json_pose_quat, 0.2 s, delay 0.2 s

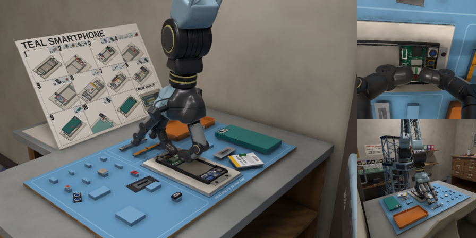R 517 -344 890, 8 -3 -100, 93 -36 9, 7, tips 0 -17 158, 30 111 168, 0 14 160, -30 111 167. Camera 226 430 1308, 33 -87 -37, -94 -35 0
{"arm": {"position": [0.517, -0.344, 0.890], "rotation": [0.037, 0.824, 0.565, 0.026], "gripper": 0.007, "thumb": [0.000, -0.017, 0.158], "index": [0.030, 0.111, 0.168], "middle": [0.000, 0.014, 0.160], "ring": [-0.030, 0.111, 0.167]}}

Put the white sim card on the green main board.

{"arm": {"gripper": 0.009, "thumb": [0.000, -0.018, 0.158], "index": [0.030, 0.110, 0.168], "middle": [0.000, 0.015, 0.161]}}
